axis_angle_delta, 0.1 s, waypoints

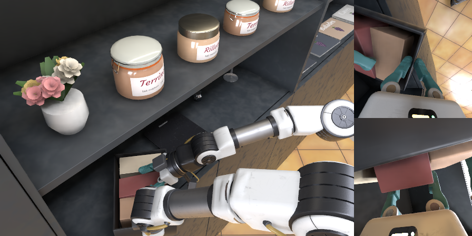R 609 279 100, 49 66 -58, -80 60 0, 59. L 512 338 74, 21 -16 -97, -77 58 -26, 5. Camera 250 519 763, 50 -50 -71, -71 -71 0

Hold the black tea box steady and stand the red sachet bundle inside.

right position: 0.5 -0.3 -0.2; rotation: 0.14 -0.87 -0.47 0.3; gripper: 5.6
left position: 0.0 0.0 0.1; rotation: -0.50 -0.47 0.72 0.9; gripper: 0.2
